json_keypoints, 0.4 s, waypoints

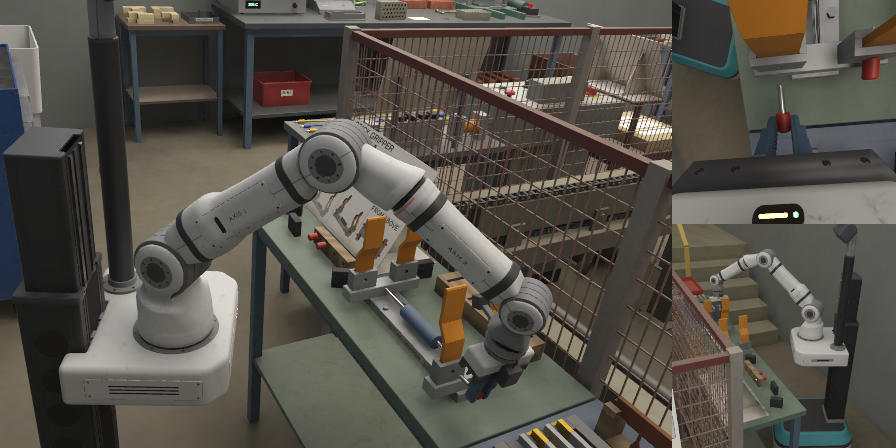R 612 -209 906, -9 20 -98, 92 39 0, 16. Base. Camera 236 -1028 1657, 10 88 -46, 99 -7 9
{"arm": {"points": [622.6, -233.8, 1023.0, 595.1, -216.4, 906.1, 628.7, -202.3, 906.0]}, "base": [0.0, 0.0, 0.000]}

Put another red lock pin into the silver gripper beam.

{"arm": {"points": [617.1, -223.2, 1015.1, 597.3, -202.9, 898.0, 616.1, -195.0, 898.0]}, "base": [-0.3, 0.1, -0.001]}
